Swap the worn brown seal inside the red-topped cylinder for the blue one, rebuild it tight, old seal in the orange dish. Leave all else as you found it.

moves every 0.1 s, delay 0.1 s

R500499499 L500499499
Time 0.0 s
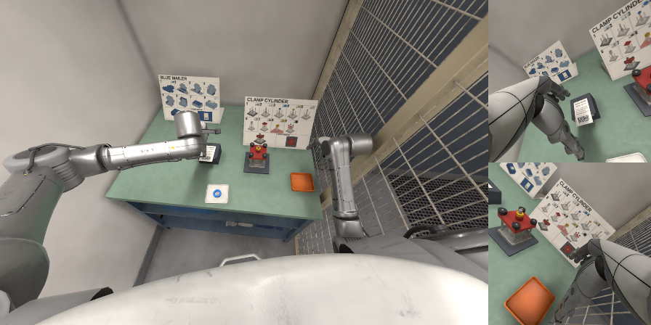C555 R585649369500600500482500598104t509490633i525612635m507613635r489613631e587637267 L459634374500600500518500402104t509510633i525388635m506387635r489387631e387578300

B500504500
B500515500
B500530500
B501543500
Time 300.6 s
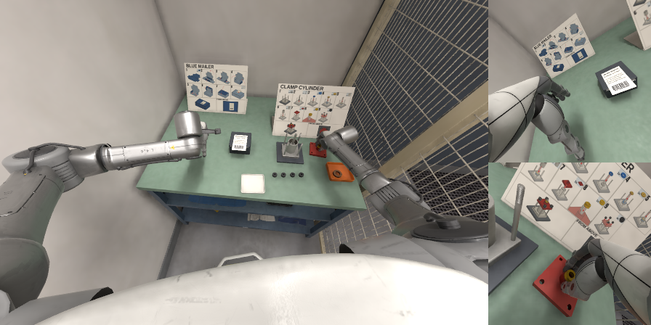C555 R611678409500600499505501600018t516534634i526568635m507568635r489545563e615611297 L458634374500600500518500402104t509510633i525388635m506387635r489387631e387578300

R499497500t502527489r500501498
Rt502527489r500501499
Rt502527490r500501499
Rt502527490
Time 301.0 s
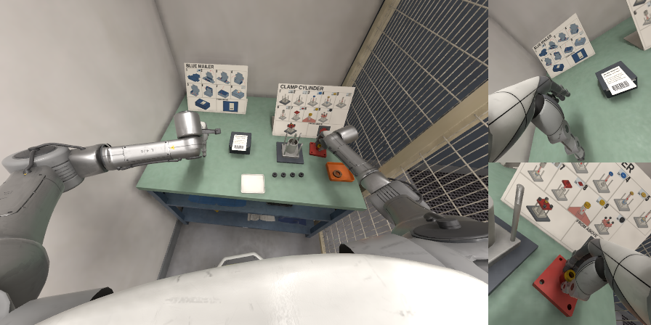C555 R611678409500600499505501600018t516534634i526568635m507568635r489546560e614611297 L458634374500600500518500402104t509510633i525388635m506387635r489387631e387578300

Rt502527490
R499494498t502527489
R499487498t502527489
R498478499t502527489
R497469499t502527490
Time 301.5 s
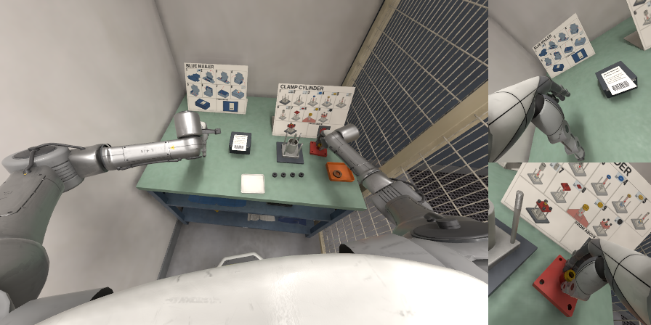C555 R611675409500600500505500600018t516534634i526568635m507568635r489546560e615610296 L458634373500600500518500402104t509510633i525388635m506387635r489387631e387578299

R494460498500499500500t502527490i497486495
R490453497500498500500t502527490
R485450496500497500500t502527490e514484503
R480450496500496500500t502527489e512484506
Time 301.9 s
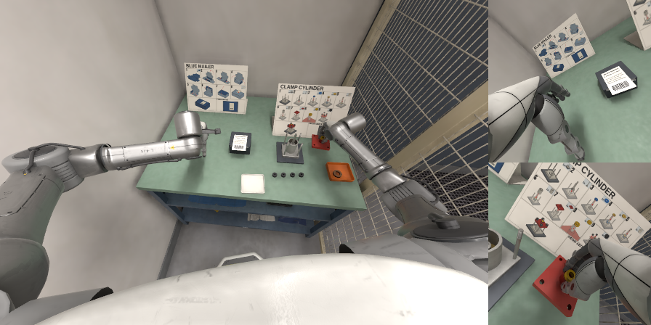C555 R608658409500600500504500600018t516534634i526568635m507568635r489546560e620606295 L458634374500600500518500402104t509510633i525388635m506387635r489387631e387578300

R475452496500496500500t502527489e507486508
R470455495499496500500t502527489e503488510
R465459495499496500500t502527490
R461466494500496500500t502527490
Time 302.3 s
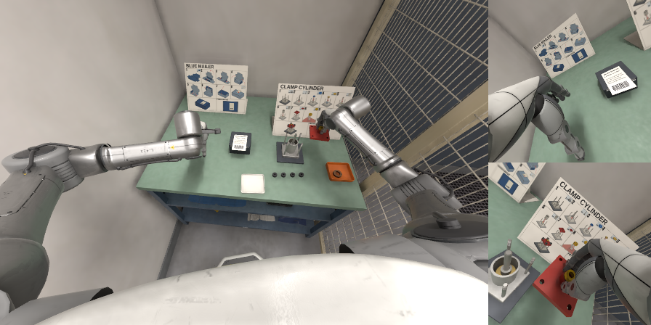C555 R597639407500600500498500600018t516534634i526568635m507568635r489546560e625601297 L458633374500600500518500402104t509510633i525388635m506387635r489387631e387578300

R458474493500497500500t502527490
R457483493499497501500t502527490
R458492494499497501500t502527489
R461501494t502527489
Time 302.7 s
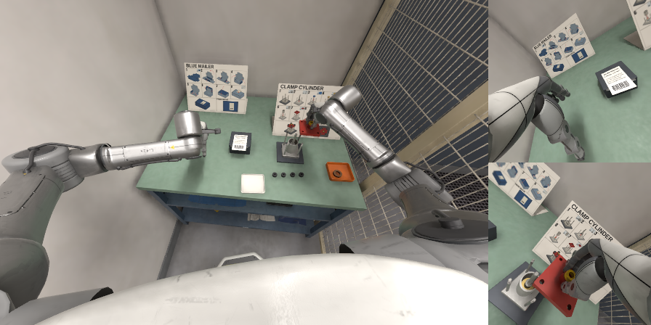C555 R580631404500600500494500600018t516534634i526568635m507568635r489546560e622600301 L458633374500600500518500402104t509510633i525388635m506387635r489387631e387578300

R467505494500499500500t502527490
R477506495500499500500t502527490
R487503497t502527490
R495500498t502527490
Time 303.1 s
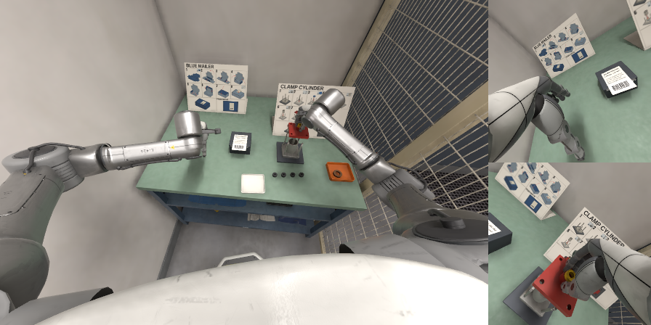C555 R569633403500600500492500600018t516534634i526568635m507568635r489546560e616604303 L459633374500600500518500402104t509510633i525388635m506387635r489387631e387578300

Rt502527490
Rt502527490
Rt502527489
Rt502527489
Rt502527490
Rt502527490
Rt501527490
Rt501527490
Rt501527490
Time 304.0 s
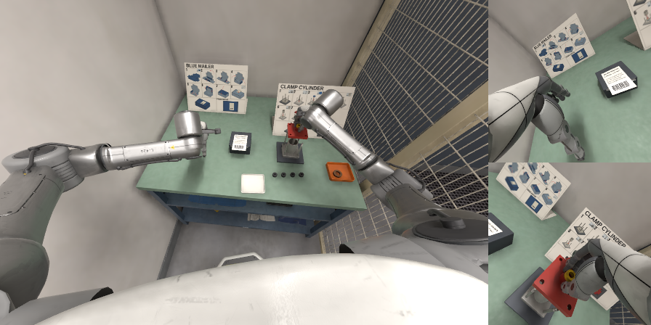C555 R568634402500600500492500600018t516534634i526568635m507568635r489546560e615605303 L459633374500600500518500402104t509510633i525388635m506387635r489387631e387578300

R499499498t501527490
Rt501527489
Rt501527489
Rt501527490
Rt501527490
R500498499t501527490
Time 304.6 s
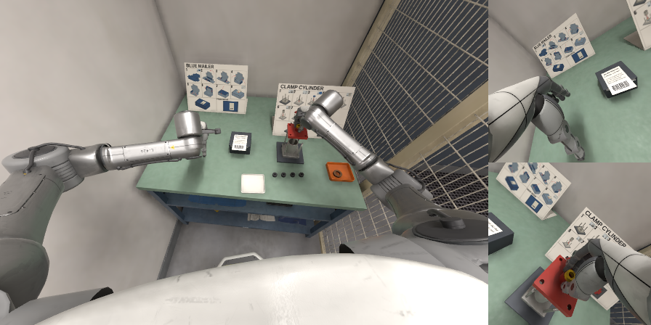C555 R568634402500600500492500600018t516534634i526568635m507568635r489546560e615605303 L459633374500600500518500402104t509510633i525388635m506387635r489387631e387578300

R500500500500499500500t501527490
R500503501500497500500t501527490
R500504500t501527490
R500505499t501527490
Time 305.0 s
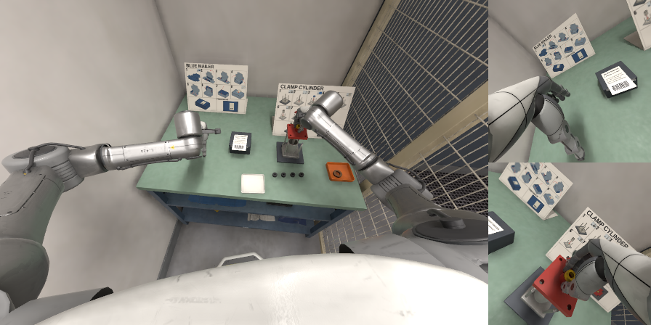C555 R568636403500600499489501599018t516534634i526568635m507568635r489546560e615605303 L459633374500600500518500402104t509510633i525388635m506387635r489387631e387578300

R499505499t501527490
R499504498t501527490
R499501498t501527489
R500499499t501527489
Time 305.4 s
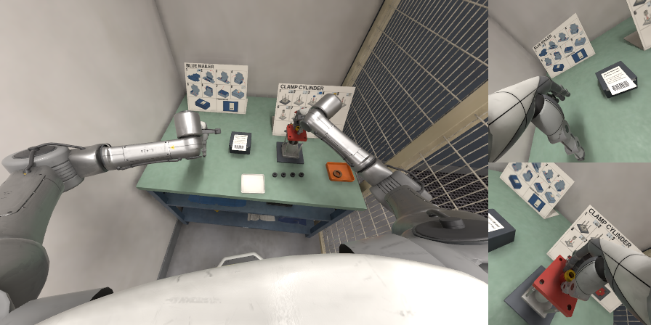C555 R568638403500600499489501599018t516534634i526568635m507568635r489546560e615606302 L459633374500600500518500402104t509510633i525388635m506387635r489387631e387578300

Rt501527490
Rt501527490
Rt501527490
Rt501527490
Rt501527490
Rt501527490
R499498498t501527490
R499503498t501527490
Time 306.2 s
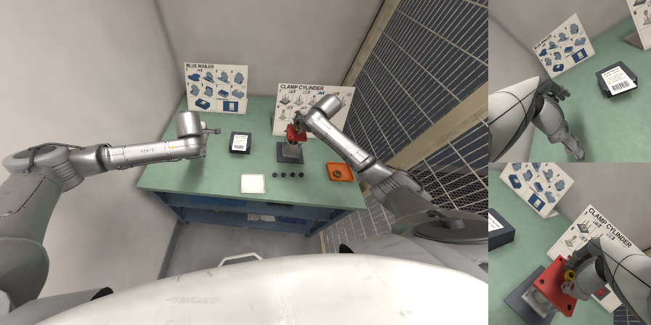C555 R568639403500600499489501599018t516534634i526568635m507568635r489546560e615606302 L459633374500600500518500402104t509510633i525388635m506387635r489387631e387578300

R499508499t501527490
R499509499t501527490
R500508499t501527490
R500507499t501527490
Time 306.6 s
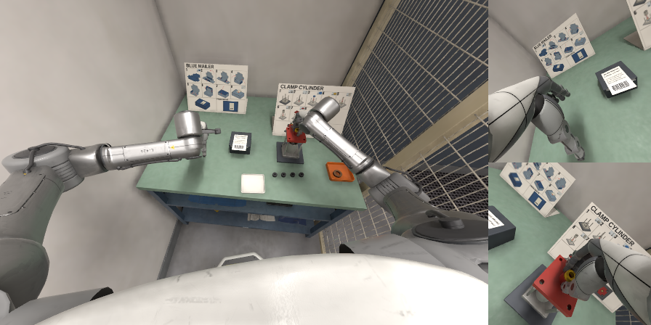C555 R568642403500600499489501599018t516534634i526568635m507568635r489546560e614607302 L459633374500600500518500402104t509510633i525388635m506387635r489387631e387578300

R499506499501500500500t501527490
Rt501527490
Rt501527490
Rt501527490
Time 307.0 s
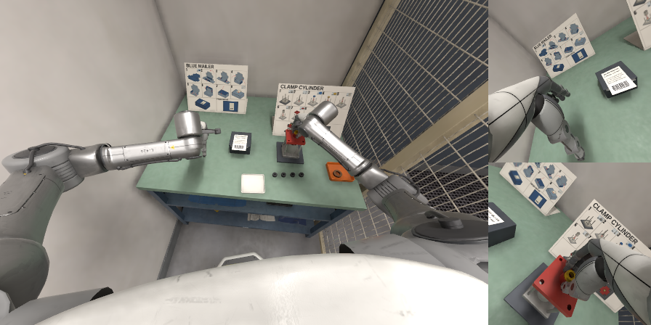C555 R568645403500600500489500599018t516534634i526568635m507568635r489546560e614608301 L459633374500600500518500402104t509510633i525388635m506387635r489387631e387578300

Rt500527490
Rt500527490
Rt500527490
Rt500527490
Rt500527490
R499499498t500527490
R499503498t500527490
R499508499t500527490
R500510499t500527490
R500509499t500527490
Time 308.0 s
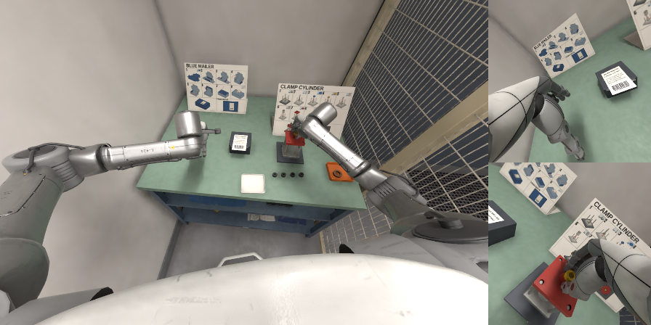C555 R568647403500600500489500599018t516534634i526568635m507568635r489546560e613609300 L459633374500600500518500402104t509510633i525388635m506387635r489387631e387578300

R499507499t500527490
R499505499t500527490
Rt500527490
R500499499t500527490
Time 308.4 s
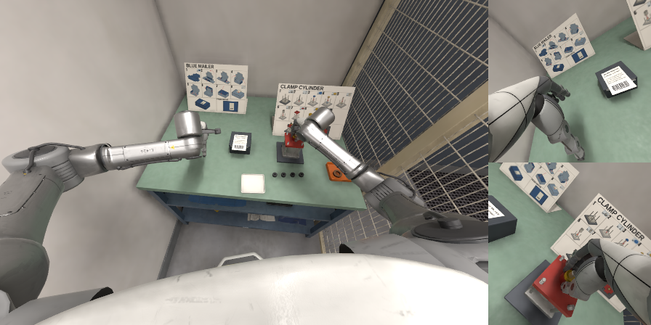C555 R568652403500600500489500599018t516534634i526568635m507568635r489546560e612611299 L459633374500600500518500402104t509510633i525388635m506387635r489387631e387578300

Rt500527490
Rt500527490
R499498499t500527490
Rt500527490m499487495
Rt500527490
Rt500527490
R500499499t500521493i498490497m500490496
Rt500507498i499496499m500497499
Rt500499500i500501500m500501500
hold
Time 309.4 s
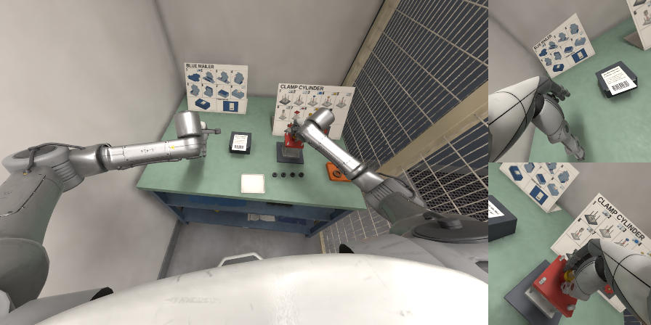C555 R568652403500600500489500599019t516533634i526569635m507568636r489546560e612611299 L459633374500600500518500402104t509510633i525388635m506387635r489387631e387578300

Ri500501500m500501500
Rt500500499
Rt500498500i500503500m500503500
Rt499493500i500507500m500507500r500499503
Rt499492500i500509500m500508500r500499506
Rt499495500i500505500r500499506
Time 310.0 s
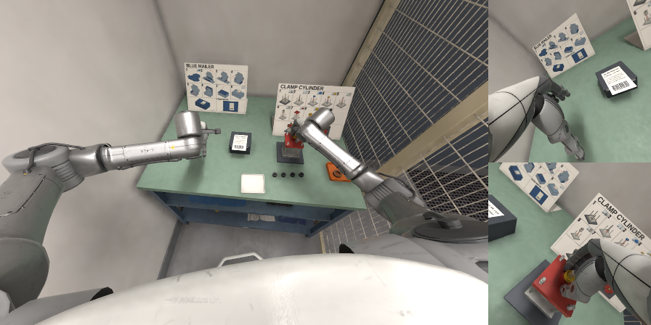C555 R569652403500600500489500599032t515527634i526575635m507574636r489546562e612611299 L459633374500600500518500402104t509510633i525388635m506387635r489387631e387578300

Ri500501500r500499506
Rr500499505
Rr500499504
R499498499r500499502
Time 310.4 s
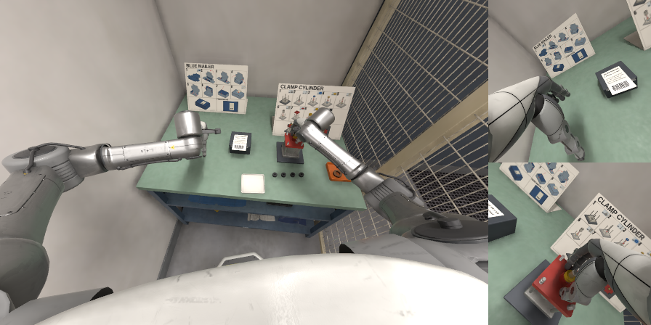C555 R569652403500600500489500599038t514524634i526578635m507578636r489544570e612611299 L459633374500600500518500402104t509510633i525388635m506387635r489387631e387578300

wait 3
R499498498
R499497498
R500493499
R500488499
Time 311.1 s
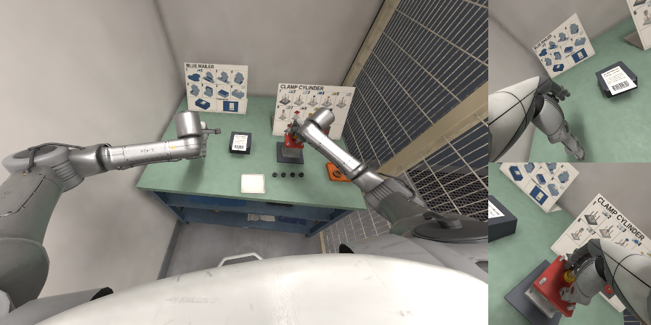C555 R568651403500600500489500599038t514524634i526578635m507578636r489543571e612611299 L459633374500600500518500402104t509510633i525388635m506387635r489387631e387578300

R499482499
R499478499
R500480499
R500486499e503492507
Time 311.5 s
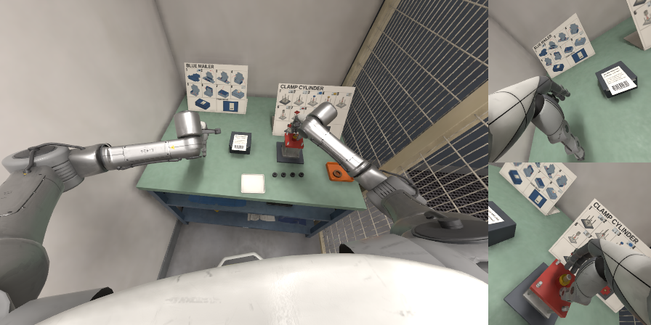C555 R568645403500600500489500599038t514524634i526578635m507578636r489543571e613609301 L459633374500600500518500402104t509510633i525388635m506387635r489387631e387578300

R499492499
hold
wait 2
Rt499497501i499505501m500495497
Rt498486502i497516502m499481485
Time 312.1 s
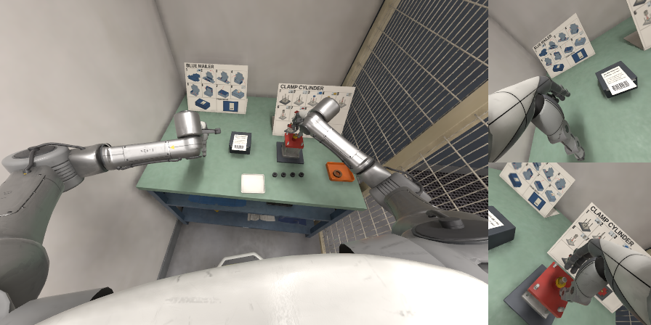C555 R568641403500600500489500599038t514524634i526578635m507578636r489543571e615607302 L459633374500600500518500402104t509510633i525388635m506387635r489387631e387578300

Rt496475501i495527501m499472467
Rt496473498i494527498m500477458
Rt497481497i493516497m501490468
Ri496506498m501498481
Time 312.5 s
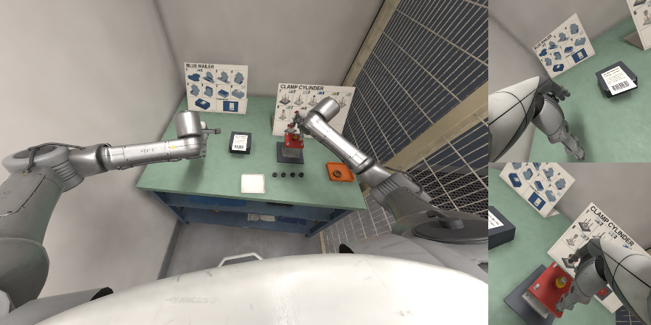C555 R568641403500600500489500599062t510499635i521606636m506549600r489543571e615607302 L459633374500600500518500402104t509510633i525388635m506387635r489387631e387578300

hold
Rm500500496
hold
R500498497t501504501i500498501
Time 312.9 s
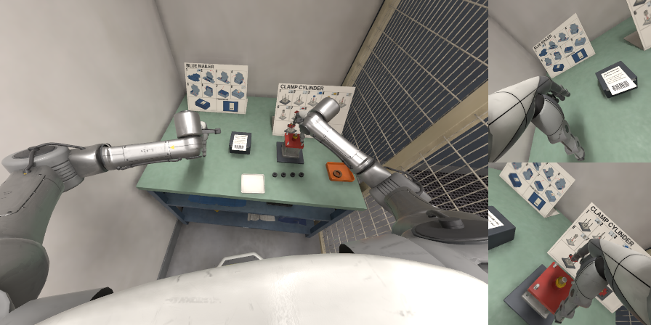C555 R568641403500600500489500599074t509490633i517612634m507547581r489543571e615607302 L459633374500600500518500402104t509510633i525388635m506387635r489387631e387578300

R501495492t501508501i499495501
R503491484t502510501i500492501
R505487472500501500500t502510500i500492500
R507486462t502510500i500495499
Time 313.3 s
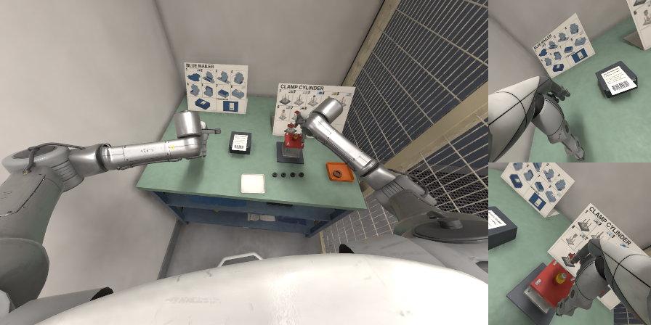C555 R570638397500600500490500599057t510501634i516601637m507547581r489543571e619607297 L459633374500600500518500402104t509510633i525388635m506387635r489387631e387578300

R508489456499501500500t502510500i500496498
R509495454499502500500t502510500i500495499
R508504457499502500500t502510500i500493500
R507514462499502500500t502510500i500491500
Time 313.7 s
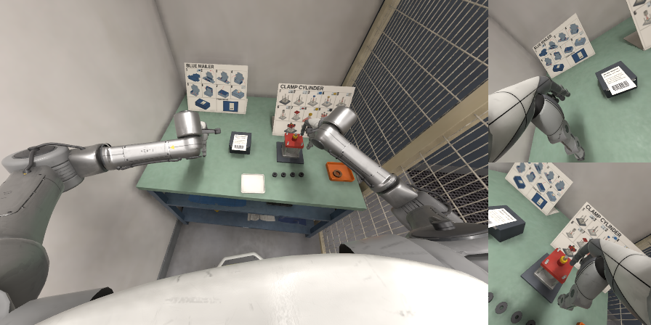C555 R573636381500600501492499600042t512513634i516595635m507547581r489543571e625608287 L459633374500600500518500402104t509510633i525388635m506387635r489387631e387578300

R506524468499502500500t502509500i500490500
R505533472499502500500t501508500i500489500
R503542477500502500500i500489500
R502547483500502500500t499499500i500497500m500500499
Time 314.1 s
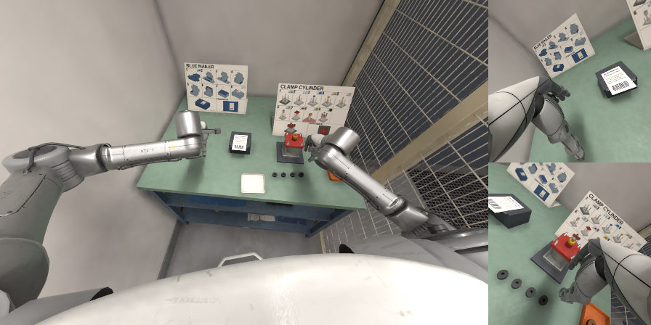C555 R576648369499600500495500600024t514524634i516582636m507547581r489543571e628612273 L458633374500600500518500402104t509510633i525388635m506387635r489387631e387578300

R501547489500502499500t500509498i501488498m500500497r500500498
R501542493t500499500i500497500m500501500r500500501e489513488
R500531496500501500500t500502500i500497500m500500501r500500501e491509493
R499519498t501511498i501489498m500500499r500500499e493506497
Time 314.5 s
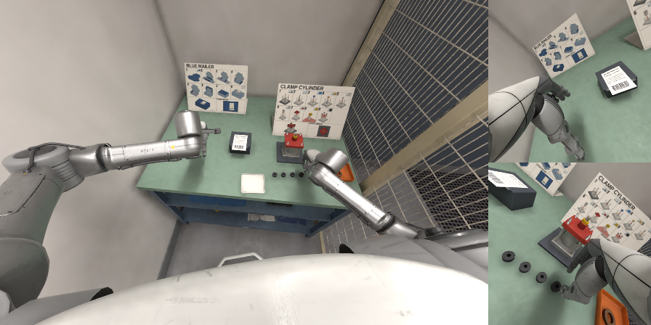C555 R577667365500600500497500600018t515527634i517574635m507547579r489543571e624619264 L458633374500600500518500402104t509510633i525388635m506387635r489387631e387578300

R499509498t500500501i499501500m500500501r500501500
Rt499496501m500500501r500500501
Rr500500501
R499499499
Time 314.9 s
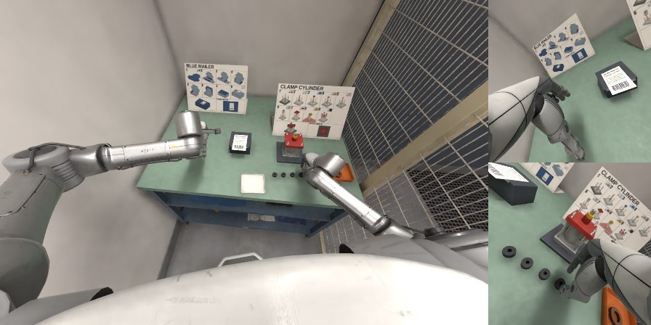C555 R577671365500600500498500600017t515527634i516574635m507547580r489544571e622620262 L459633374500600500518500402104t509510633i525388635m506387635r489387631e387578300

hold
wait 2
R501504499
R502510500
R502514500
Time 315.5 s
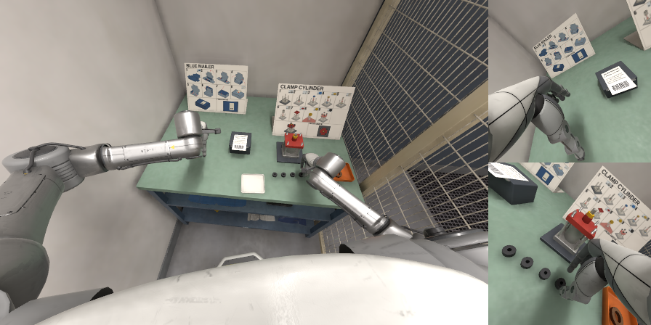C555 R578673365500600500497500600019t514526634i516575635m507547580r489544571e622621262 L459633374500600500518500402104t509510633i525388635m506387635r489387631e387578300

R501516499
R500515499
R499511499
R499505499
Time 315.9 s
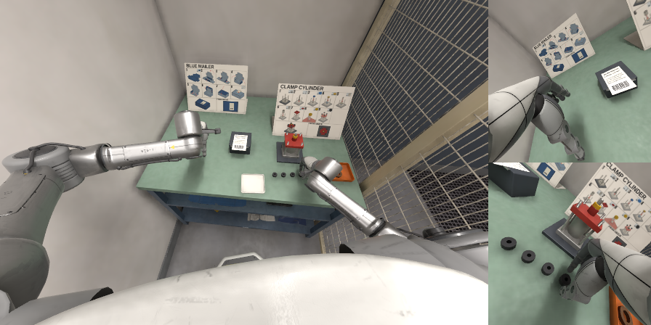C555 R578679365500600499497501600019t514526634i516575635m507547580r489544571e620622261 L458633374500600500518500402104t509510633i525388635m506387635r489387631e387578300

hold
hold
R500499499t501503500i500499500
Rt501506500i500495500
Rt501506500i500492500
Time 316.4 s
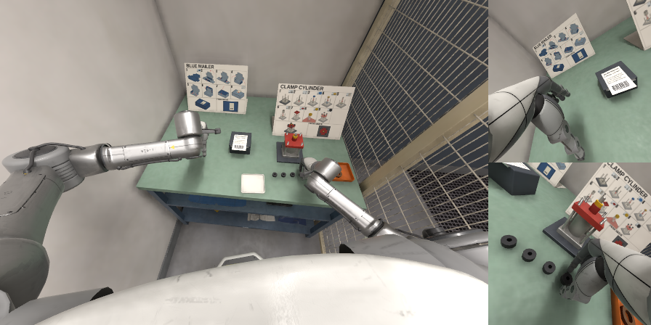C555 R578680365500600500498500600015t515529634i516574635m507547580r489544571e619623261 L458633374500600500518500402104t509510633i525388635m506387635r489387631e387578300

Rt501505500i500495500
Rt500500499i500499500
Rt500505499i500496499m500500499r500500499
Rt501509498i501491498m500500497r500500497
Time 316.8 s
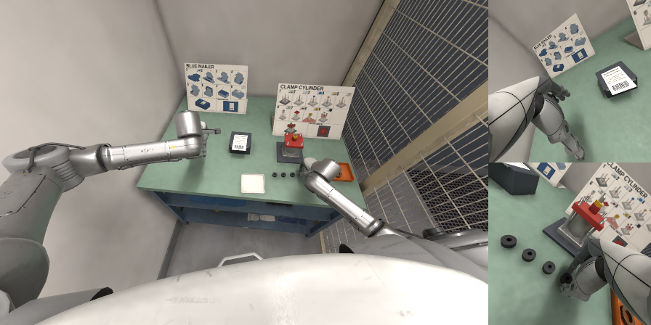C555 R578680365500600500498500600012t515531634i516571636m507547580r489544571e620623261 L458633374500600500518500402104t509510633i525388635m506387635r489387631e387578300

Rt501512497i502489497m500500496r500500497
Rt501511497r500500497
Rt501512497i502488497m500500497r500500497
Rt501511497m500500497r500500497
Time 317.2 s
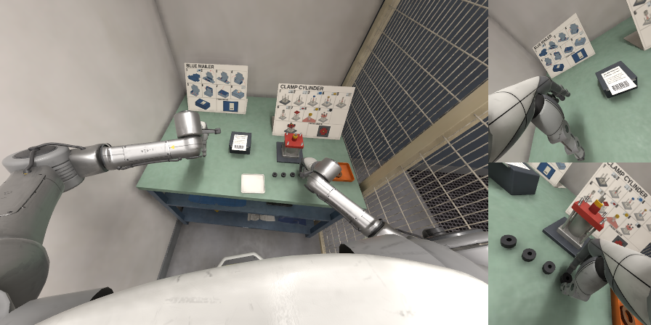C555 R578680365500600500498500600009t516533634i517569636m507547576r489544567e619623261 L458633374500600500518500402104t509510633i525388635m506387635r489387631e387578300

Rt501511497m500500497r500500497
Rt501511497m500500497r500501497
Rt501511497m500500497r500501497
Rt501511497m500500497r500501497e486511496
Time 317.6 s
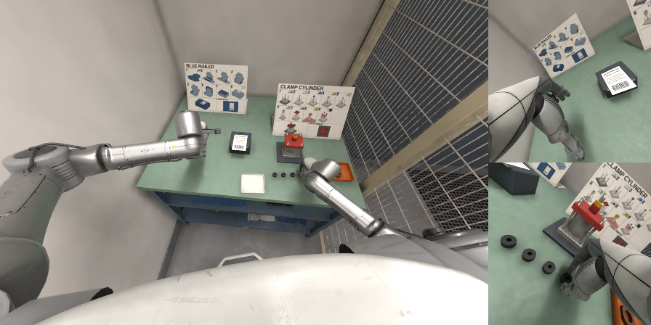C555 R578680365500600500498500600009t516533634i517569636m507547572r489544563e619623261 L458633374500600500518500402104t509510633i525388635m506387635r489387631e387578300

Re470522490
R499499499t501511497m500501498r500501498e461526489
Re458524491
R499499499e456522493
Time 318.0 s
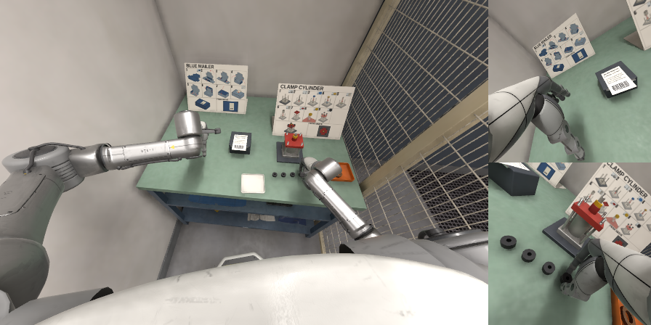C555 R578680365499600500497500600010t516533634i517569636m507548569r489546560e610630257 L458633374500600500518500402104t509510633i525388635m506387635r489387631e387578300

Re454520495
R500499499e452518498
Re464512500
R500499499
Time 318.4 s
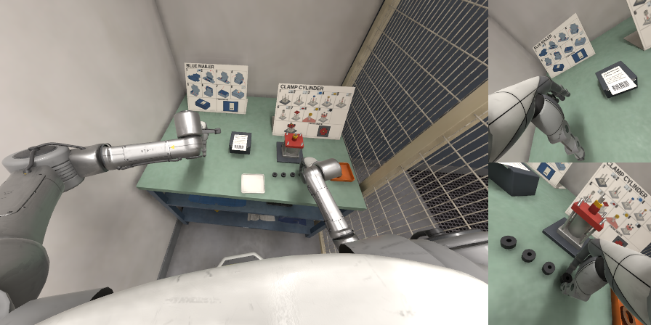C555 R578680365499600500497500600010t516533634i517569636m507548569r489546560e591638253 L459633374500600500518500402104t509510633i525388635m506387635r489387631e387578300

hold
hold
R500491499
R499480499500499499500
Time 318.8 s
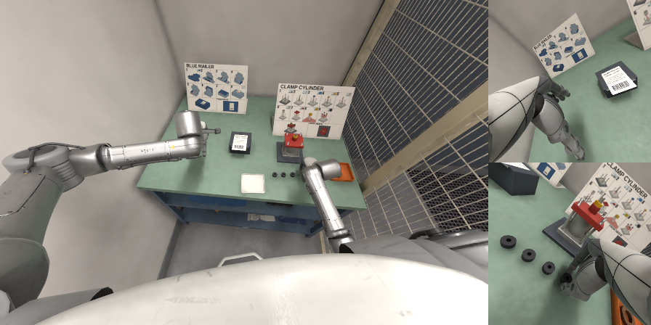C555 R578680365500600499497501600010t516533634i517569636m507548569r489546560e587639253 L459633374500600500518500402104t509510633i525388635m506387635r489387631e387578300

R499466501500495500500
R498456504500490500500
R497449508500486500500
R495448513500483500500
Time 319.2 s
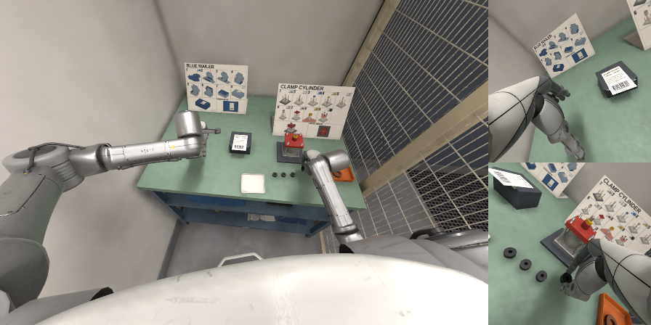C555 R577665366500600500488500599010t516533634i517569636m507548569r489546560e593637257 L459633374500600500518500402104t509510633i525388635m506387635r489387631e388578300

R494451517500480500500
R493456521499480501500
R491462524499480501500
R490466528500480501500
